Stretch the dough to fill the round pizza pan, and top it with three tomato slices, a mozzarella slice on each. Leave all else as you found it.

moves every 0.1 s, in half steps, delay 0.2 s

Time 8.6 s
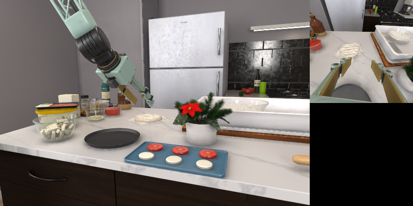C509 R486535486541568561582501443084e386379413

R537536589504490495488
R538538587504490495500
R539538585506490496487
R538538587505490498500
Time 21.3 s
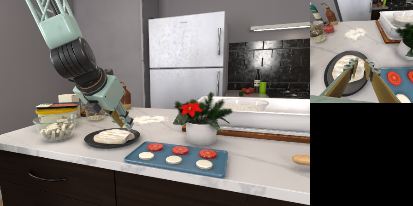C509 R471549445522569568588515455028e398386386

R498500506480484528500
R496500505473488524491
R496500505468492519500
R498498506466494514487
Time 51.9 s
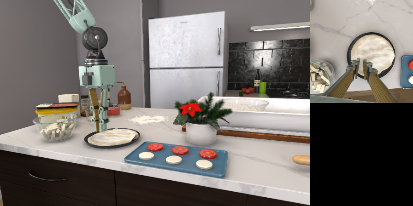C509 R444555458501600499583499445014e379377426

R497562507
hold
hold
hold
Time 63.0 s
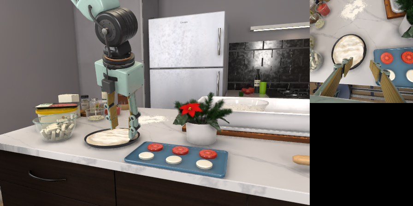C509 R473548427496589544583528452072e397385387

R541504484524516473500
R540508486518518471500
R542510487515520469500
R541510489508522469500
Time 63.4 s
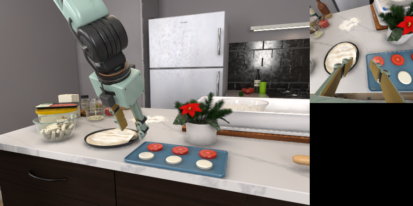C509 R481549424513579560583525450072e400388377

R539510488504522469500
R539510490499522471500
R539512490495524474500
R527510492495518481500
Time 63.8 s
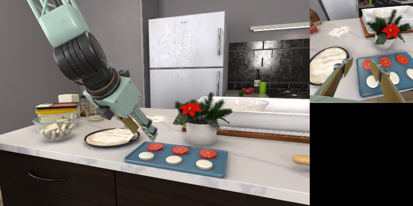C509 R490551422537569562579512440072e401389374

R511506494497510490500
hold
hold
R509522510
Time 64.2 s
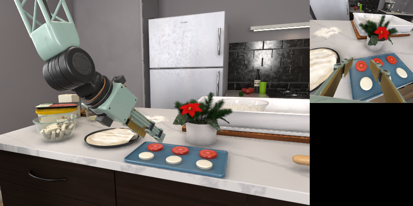C509 R495552420552564556573500432072e403391376

R517542516
R516548513
R507532505
R501514498
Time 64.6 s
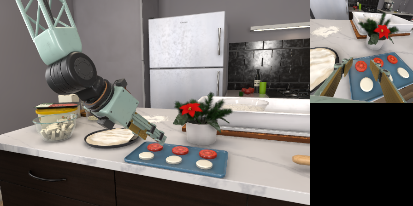C509 R497557422552564556573500431072e406394377

hold
R500502500500500500478
hold
hold
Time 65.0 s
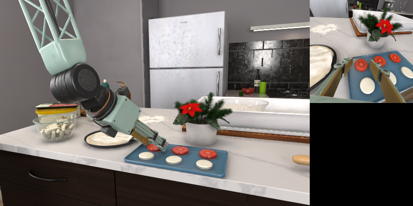C509 R498561423553564556573500431072e409397378

hold
hold
hold
R499500502
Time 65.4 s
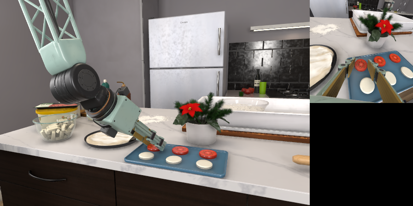C509 R498561422553564556573500431053e409397377

R499480502
R497456507
R485446520
R474456532
R479476526
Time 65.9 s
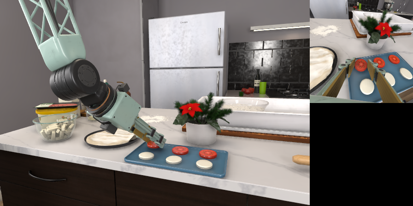C509 R498557423553564556573500431051e406394378

hold
hold
hold
R500498500
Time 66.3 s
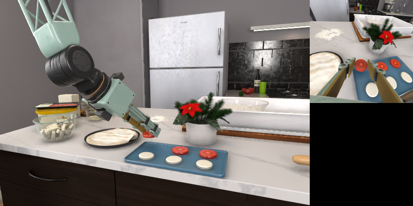C509 R494550428553564555572500431051e401388382

R492498510
R462494534
R434490560
R420490573
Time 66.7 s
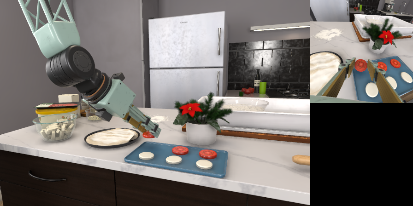C509 R494551428553564556573500431051e401388382

R421492576
R426498580499494502500
R429500583499490502500
R434504587498486504500
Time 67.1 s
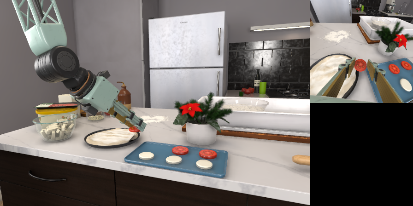C509 R479549441554564555572499431051e395383392

R439512585501486503500
R451528571501488503500
R465542548501490503500
R483542525
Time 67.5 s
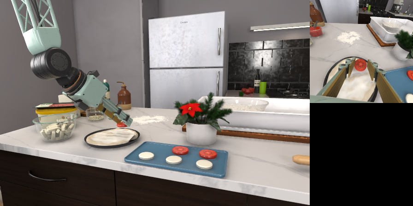C509 R465549459549565558577499436051e391381404

R495536507
R500522500
hold
hold
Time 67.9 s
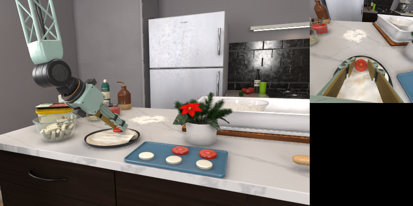C509 R460558466546566560579500439051e396387409

hold
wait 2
R500500500500500500515
hold
hold
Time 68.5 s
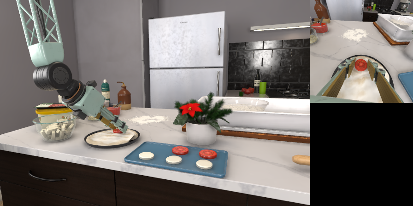C509 R460558466546565560579500439051e397388409

hold
hold
hold
R500492496
R499464482
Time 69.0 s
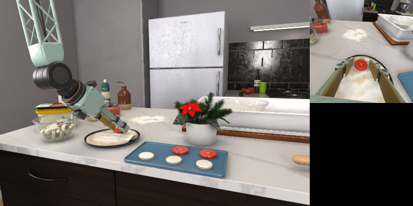C509 R460558466546565560579500439066e397388409

R506442466
R531450446
R560478434
R575498427
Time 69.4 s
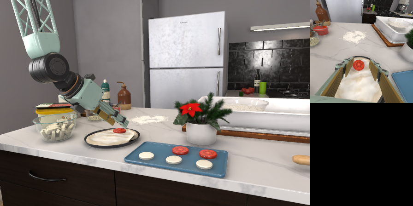C509 R461550461546565560579500439066e392383405

R574498425
R575500427
R577500428
R578502431499504497500
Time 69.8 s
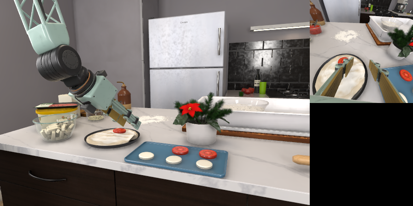C509 R476549446545566561580501440066e395383393

R580504431499506497503
R581504434502508496500
R582508436502510496504
R584508437502512496500
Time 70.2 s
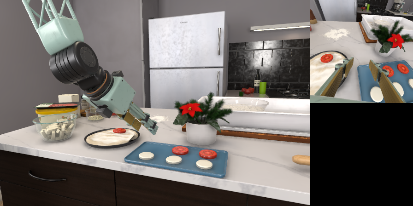C509 R492550431546565560579501439069e400388382

R583508439500512496500
R584510437502512496500
R574508446502510496500
R545504469
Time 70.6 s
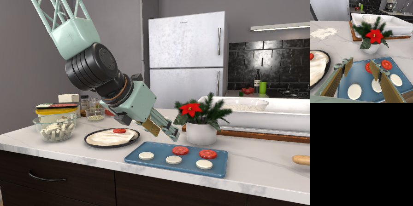C509 R509552418550564558575501434071e406395375

hold
R500498504
hold
hold
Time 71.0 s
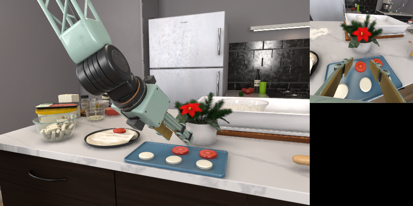C509 R517552412552563557573501432071e410399370

R506522507
R512542513
R512548513
R504532506
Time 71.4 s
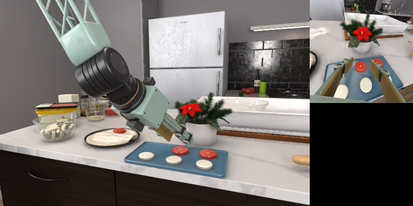C509 R518555413553563556573500431071e411400371

R498516499
hold
R500502500500500500490
R500502500499500502490
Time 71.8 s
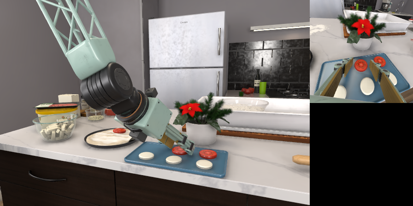C509 R519561414553563557573500431071e415405372

R500502500499500502490
hold
R499504502500500500488
hold
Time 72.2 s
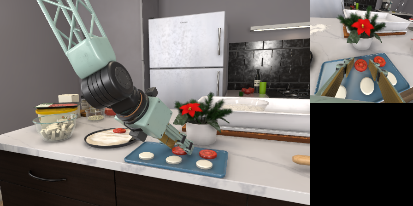C509 R519561414553564556573500432061e415405372

hold
hold
R502500501
R499480502
R494456504
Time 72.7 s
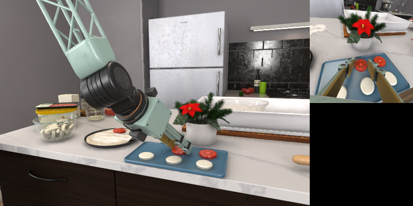C509 R519561414553563556573500431052e415405372

R478446512
R464456520
R472476516
hold
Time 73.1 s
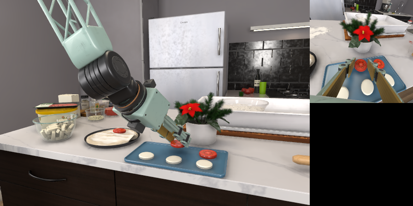C509 R517554415553563556573500431051e411400373

hold
hold
hold
R458496517
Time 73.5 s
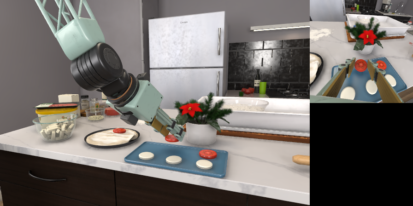C509 R513551417553564556572500431051e408396374

R416494535
R391488544
R394492543
R395496545
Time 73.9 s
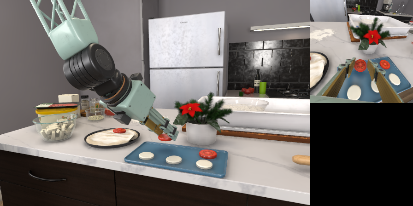C509 R505550420553563556573500431051e405393376

R395494550
R396498553501494503500
R396500553500492504500
R397502555498490504500
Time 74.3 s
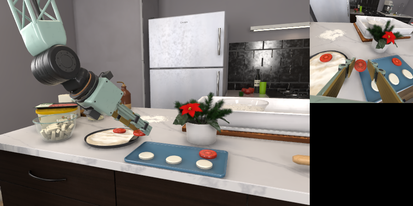C509 R484549429554563555572499430051e397384383

R400502559498488506500
R400506560498488506500
R405510558498488506500
R416520552498490504500
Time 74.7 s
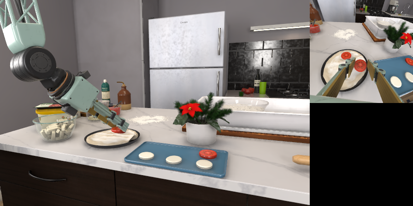C509 R465549439552564557574499433051e391380391

R434534540500492504500
R462546523
R487542510
R499528502501496503500
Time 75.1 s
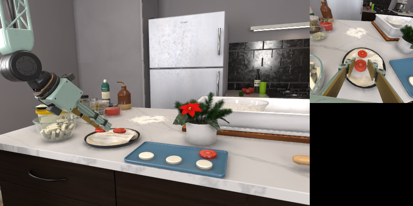C509 R445553451547567558578499438051e390379399

hold
hold
hold
hold
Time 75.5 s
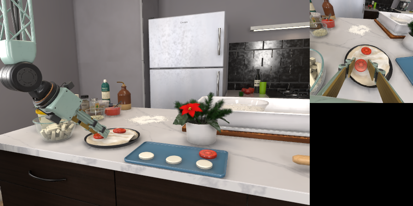C509 R443558452545567559579500439051e395385400

hold
R500500500500500500515
hold
hold
hold
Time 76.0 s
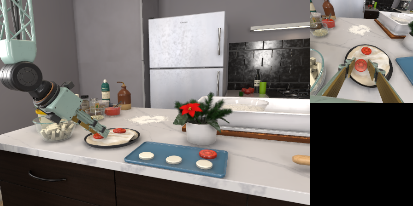C509 R443558452545567559579500439051e395384400

hold
hold
R501494498
R502466486
R510440471
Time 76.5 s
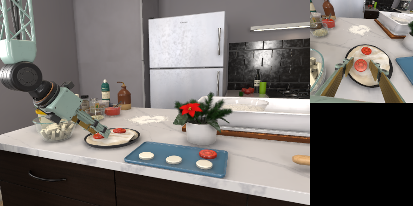C509 R443558452545567559579500439066e395384400

R541448458
R578478452
R599500448
R599498443
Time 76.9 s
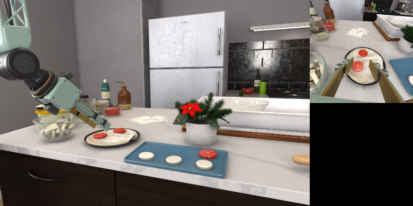C509 R446549447546566559579500439066e388377395

R598496445
R599500448
R599500450
R600502450
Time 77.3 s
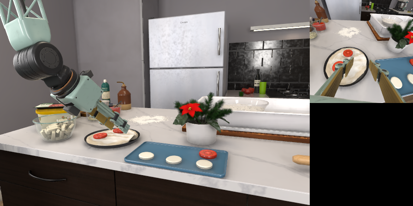C509 R464549437544567560580501440066e392380385

R600500450500504496500
R601502453500506496503
R603504454502508494503
R603506456502510494500
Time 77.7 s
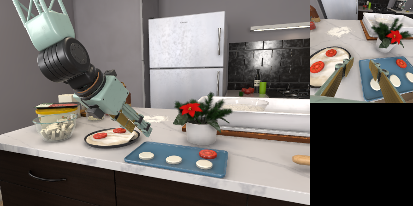C509 R487549425544567560580501440066e399387377

R603506456502510494500
R603506460502510494500
R605506461502510494500
R605508461502510494503
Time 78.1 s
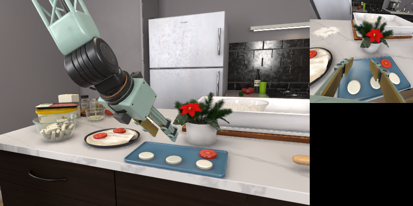C509 R508550416547566559578501437069e406395372

R604508458503510493500
R598508462503510493500
R563504478
R525500493
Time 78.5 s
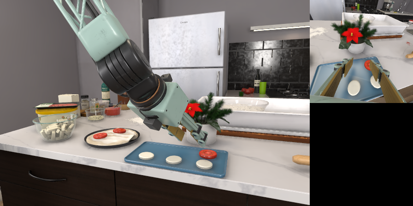C509 R530552407550564558575501434072e415405367

hold
hold
hold
hold
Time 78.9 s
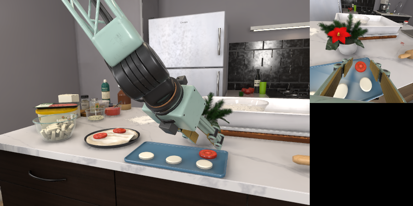C509 R538553403552563557573501432072e417409365

hold
hold
R506522507
R512542513
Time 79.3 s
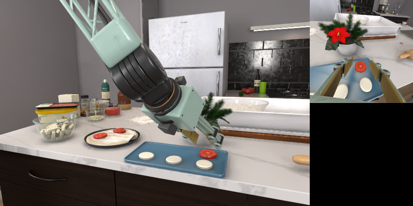C509 R538553404554562557573500431072e417409366

R512550513
R504534506
R500514500
hold
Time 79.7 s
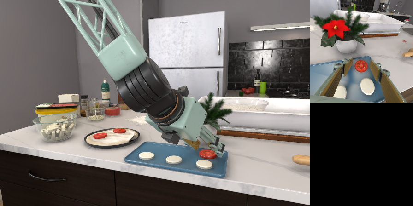C509 R540560406553562557573500431072e421414367

R500504500
R500504500500500500478
hold
hold
hold
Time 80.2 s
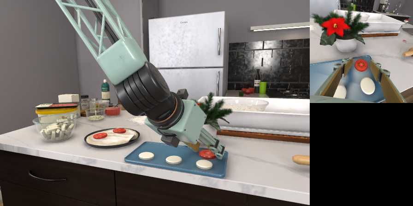C509 R539561406554562557573500431072e422415366

hold
hold
R502500501
R499480502
R494458504
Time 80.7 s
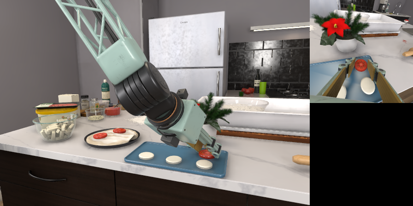C509 R539561406554562557573500431052e422415366

R478446512
R466454519
R472476516
hold
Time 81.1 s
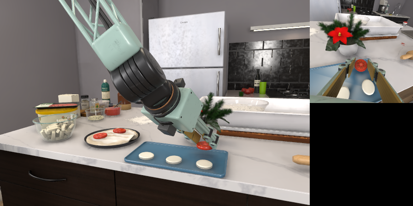C509 R537553407554562557573500431051e418410367

R500502500
hold
hold
hold
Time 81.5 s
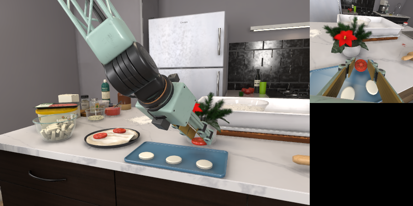C509 R534551409554562557573500431051e415406369

R456498517
R415494534
R390488546
R392492547
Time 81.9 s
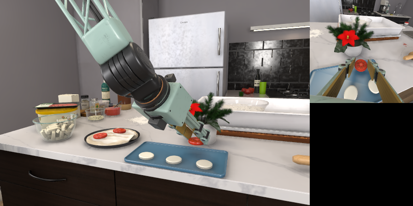C509 R529551411554562557573500431051e414405369

R393496549
R393494549
R395498550500494504500
R396500554500492506500
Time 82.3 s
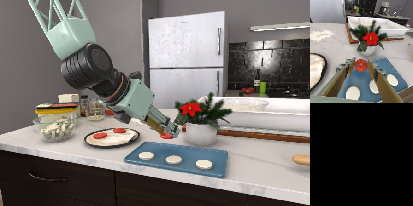C509 R507549420556561556572499430051e406394375

R397502557498490506500
R397504561498488506500
R400506560498488506500
R402510559498488506500
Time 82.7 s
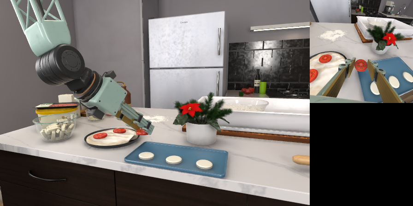C509 R485549431553563557574499433051e398386382

R413522553498488506500
R431534543498490504500
R462544525500492504500
R487542510
